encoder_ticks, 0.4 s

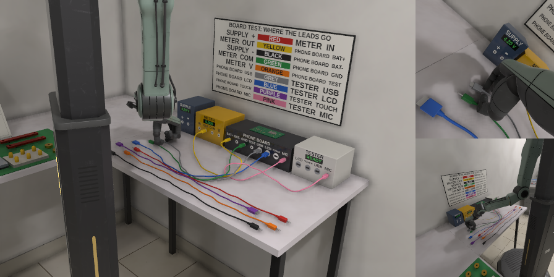R joints -80 2 80 -32 -59 61, 239 463 -3, -1 3 -100, 86 51 1, 6, tips 22 37 129, 24 72 130, 8 52 90, -13 48 80. Torso joints 801. Base. Camera -195 -1003 643, 36 85 -38, 93 -38 3
1135,2070,2959,1689,1376,2746,6,22,37,129,24,72,130,8,52,90,-13,48,80,801,0,0,2048

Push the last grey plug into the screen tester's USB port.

1136,2071,2957,1689,1377,2746,0,22,42,129,25,66,131,8,52,90,-13,48,80,801,0,0,2048
